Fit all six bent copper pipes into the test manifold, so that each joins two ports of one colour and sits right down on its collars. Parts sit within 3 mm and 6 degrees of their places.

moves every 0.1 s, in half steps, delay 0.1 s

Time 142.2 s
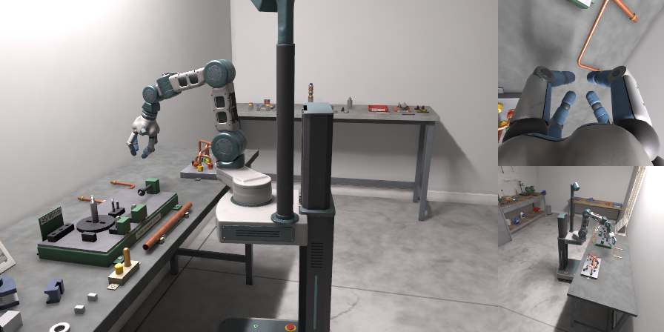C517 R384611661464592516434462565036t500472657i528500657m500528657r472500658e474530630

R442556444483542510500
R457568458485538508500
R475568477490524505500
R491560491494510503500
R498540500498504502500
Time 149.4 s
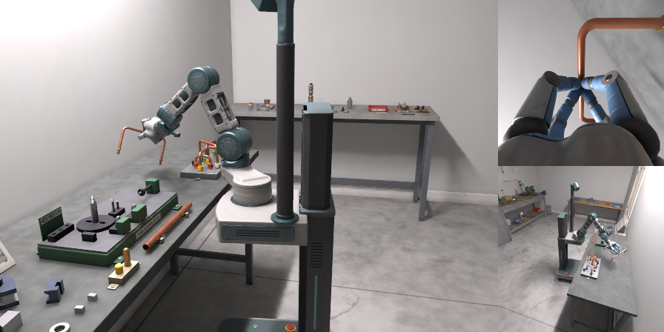C517 R381603722444526579431538439008t500487655i514500655m500514655r487500655e457538642

R510546557550494478500
R509554543539496486500
R503558526525498491500t500521486i466499474m500466474r533499474
R503548512514500496500
R500538504
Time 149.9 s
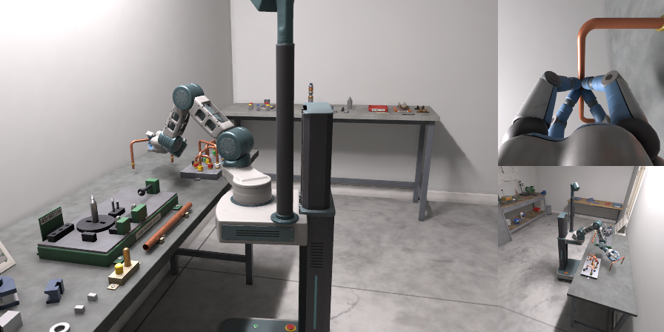C517 R383616735442504581443569456008t500487655i514500655m500514655r487500655e440556655

R500520500
R500506500500500500500
hold
hold
R504504496t500517489i472499480m500472480r528499480e508500497
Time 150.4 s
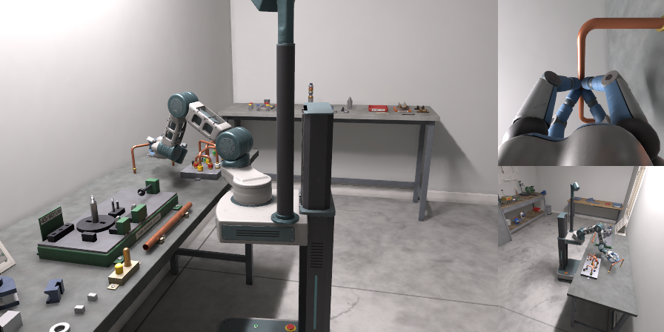C517 R383620736442502581443571458008t500487655i514500655m500514655r487500655e436562657

R507506491t500507497i489500494m500489494r511500494
R507506491t500499500i501500500m500501500r499500500
R507504491t500497500i503500500m500503500r497500500
R507504491t500495500i505500500m500505500r495500500
R507504491t500484501i515500502m500515502r484500501
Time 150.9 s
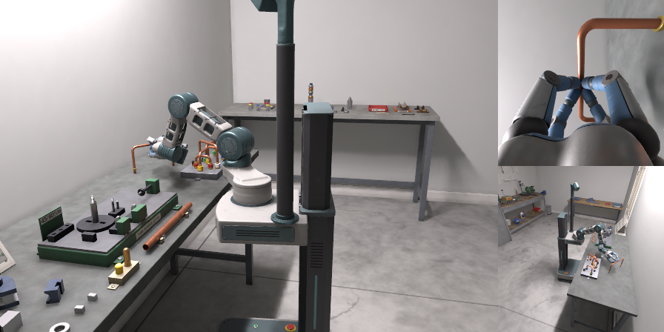C517 R385620734442502581443571458011t500485655i515500655m500515655r485500655e436562656

R507500493496500496500t500481501i514500502m500514502r481500501
R506496495491500493500t500487502i512500502m500512502r486500502
R504494498487500491500t500496501r494500501
R502494500485498490500
R502490502480498486500
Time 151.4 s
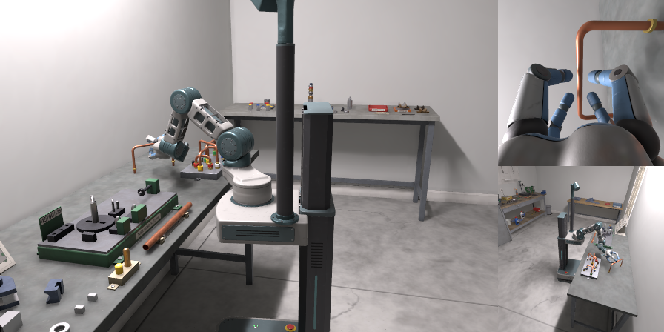C517 R386620732442509581446570454045t500467657i531500657m500531657r467500657e440556654

R502488500476496483500
R498486498472494479500m500501500
R494486501469496477500i501500500
R494486503467498475500
R494488505467498475500
